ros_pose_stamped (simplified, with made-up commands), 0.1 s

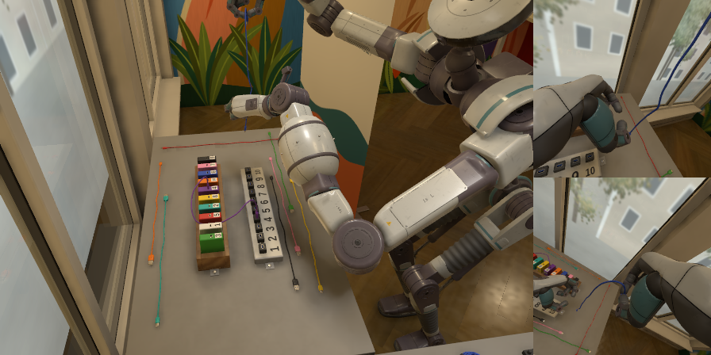R 679 -357 494, 0 0 -100, 100 0 0, 0, tips 24 45 134, 28 67 136, 9 56 78. L 701 -241 222, -2 -72 -70, -100 7 -4, 9, tips 24 -38 133, 26 -79 135, 9 -54 93. Base. Camera 810 942 880, -12 -78 -61, -99 15 0
right_pose: {position: {x: 0.6785, y: -0.3572, z: 0.4938}, orientation: {x: 0.706, y: 0.708, z: 0.001, w: 0.002}}
right_gripper: {position: 0.0000}
right_thumb: {thumb_x: 0.0243, thumb_y: 0.0452, thumb_z: 0.1338}
right_index: {index_x: 0.0276, index_y: 0.0671, index_z: 0.1361}
right_middle: {middle_x: 0.0088, middle_y: 0.0564, middle_z: 0.0781}
left_pose: {position: {x: 0.7007, y: -0.2415, z: 0.2223}, orientation: {x: 0.621, y: -0.680, z: 0.279, w: 0.273}}
left_gripper: {position: 0.0089}
left_thumb: {thumb_x: 0.0243, thumb_y: -0.0375, thumb_z: 0.1332}
left_index: {index_x: 0.0263, index_y: -0.0793, index_z: 0.1353}
left_middle: {middle_x: 0.0087, middle_y: -0.0543, middle_z: 0.0928}
base: {forward: 0.0000, left: 0.0000, turn_left: 0.000}

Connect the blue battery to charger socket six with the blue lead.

right_pose: {position: {x: 0.6783, y: -0.3566, z: 0.4940}, orientation: {x: 0.705, y: 0.709, z: 0.001, w: 0.001}}
right_thumb: {thumb_x: 0.0284, thumb_y: 0.0696, thumb_z: 0.1184}
right_index: {index_x: 0.0325, index_y: 0.0443, index_z: 0.1196}
right_middle: {middle_x: 0.0088, middle_y: 0.0564, middle_z: 0.0780}
left_pose: {position: {x: 0.7049, y: -0.2376, z: 0.1884}, orientation: {x: 0.625, y: -0.715, z: 0.226, w: 0.217}}
left_thumb: {thumb_x: 0.0243, thumb_y: -0.0367, thumb_z: 0.1330}
left_index: {index_x: 0.0262, index_y: -0.0795, index_z: 0.1351}
left_middle: {middle_x: 0.0087, middle_y: -0.0543, middle_z: 0.0931}
